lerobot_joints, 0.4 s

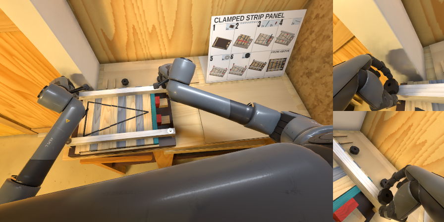R joints 19 39 -49 112 9 -69 54, 533 -101 97, 1 0 -100, 99 14 1, 22, tips 16 21 123, 26 74 125, 6 44 67, -13 40 59. L joints 2 37 -25 106 -9 -62 68, 571 304 98, 22 3 -98, -88 -43 -21, 20, tips 16 -21 123, 26 -73 125, 6 -44 68, -13 -40 59. Torso joints 834. Base. Head -12 63. Camera 111 -14 678, 44 -9 -89, -21 -98 0
{"right_j1.pos": 19.2, "right_j2.pos": 38.5, "right_j3.pos": -49.3, "right_j4.pos": 112.1, "right_j5.pos": 9.5, "right_j6.pos": -68.6, "right_j7.pos": 54.3, "right_grip.pos": 22, "right_thumb_x.pos": 16.0, "right_thumb_y.pos": 20.7, "right_thumb_z.pos": 123.4, "right_index_x.pos": 26.0, "right_index_y.pos": 73.7, "right_index_z.pos": 125.2, "right_middle_x.pos": 5.6, "right_middle_y.pos": 43.8, "right_middle_z.pos": 67.5, "right_ring_x.pos": -13.3, "right_ring_y.pos": 40.2, "right_ring_z.pos": 59.2, "left_j1.pos": 1.7, "left_j2.pos": 36.7, "left_j3.pos": -25.4, "left_j4.pos": 105.9, "left_j5.pos": -9.0, "left_j6.pos": -62.4, "left_j7.pos": 68.3, "left_grip.pos": 21, "left_thumb_x.pos": 16.0, "left_thumb_y.pos": -21.3, "left_thumb_z.pos": 123.1, "left_index_x.pos": 25.9, "left_index_y.pos": -72.7, "left_index_z.pos": 124.7, "left_middle_x.pos": 5.6, "left_middle_y.pos": -43.9, "left_middle_z.pos": 67.7, "left_ring_x.pos": -13.3, "left_ring_y.pos": -40.2, "left_ring_z.pos": 59.3, "t1.pos": 834.1, "forward.pos": 0.0, "left.pos": 0.0, "turn_left.pos": 0.0, "pan.pos": -12.0, "tilt.pos": 63.2}

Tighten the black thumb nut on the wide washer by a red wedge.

{"right_j1.pos": 27.2, "right_j2.pos": 50.6, "right_j3.pos": -52.0, "right_j4.pos": 111.6, "right_j5.pos": 41.4, "right_j6.pos": -49.5, "right_j7.pos": 18.3, "right_grip.pos": 15, "right_thumb_x.pos": 17.0, "right_thumb_y.pos": 24.2, "right_thumb_z.pos": 123.4, "right_index_x.pos": 26.0, "right_index_y.pos": 67.9, "right_index_z.pos": 125.2, "right_middle_x.pos": 5.6, "right_middle_y.pos": 43.7, "right_middle_z.pos": 75.0, "right_ring_x.pos": -13.2, "right_ring_y.pos": 40.2, "right_ring_z.pos": 66.7, "left_j1.pos": 15.7, "left_j2.pos": 15.4, "left_j3.pos": -24.4, "left_j4.pos": 86.3, "left_j5.pos": -28.7, "left_j6.pos": -97.7, "left_j7.pos": 96.3, "left_grip.pos": 16, "left_thumb_x.pos": 17.0, "left_thumb_y.pos": -24.2, "left_thumb_z.pos": 123.1, "left_index_x.pos": 25.8, "left_index_y.pos": -71.0, "left_index_z.pos": 124.7, "left_middle_x.pos": 5.6, "left_middle_y.pos": -43.9, "left_middle_z.pos": 74.7, "left_ring_x.pos": -13.3, "left_ring_y.pos": -40.2, "left_ring_z.pos": 66.3, "t1.pos": 834.3, "forward.pos": 0.0, "left.pos": 0.0, "turn_left.pos": 0.0, "pan.pos": -12.1, "tilt.pos": 63.0}
